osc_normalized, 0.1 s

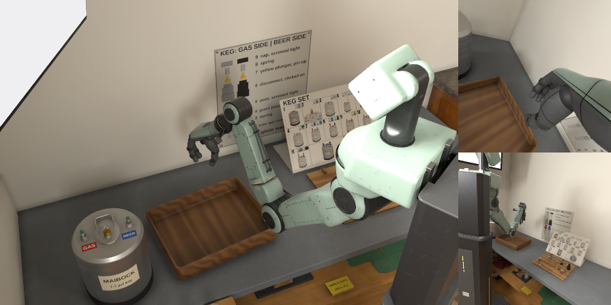R 671 -81 1034, 0 0 -100, 99 13 0, 41, tips 20 27 149, 31 86 150, 8 87 150, -13 49 79. Base. Camera -234 819 2115, 51 -58 -64, -76 -64 -3

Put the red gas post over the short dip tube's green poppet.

[-0.052, -0.138, -0.029, 0.000, 0.000, 0.000, 0.35, 0.000, 0.000, 0.000, 0.000, 0.000, 0.000, 0.000, 0.000, 0.000, 0.000, 0.000, 0.000, 0.000, 0.000, 0.000]
